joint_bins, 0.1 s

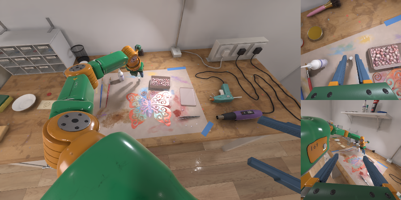R joints 30 43 7 118 -53 89 -39, 285 -77 323, -6 97 -23, 99 8 7, 80. L joints 56 62 -62 69 -120 61 38, 467 423 52, 38 22 -90, 48 -88 0, 26. Torso joints 739. Camera 109 46 546, 44 35 -83, 63 -78 0

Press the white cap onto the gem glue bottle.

128 128 128 128 128 128 128 255 124 127 127 126 126 122 129 84 128
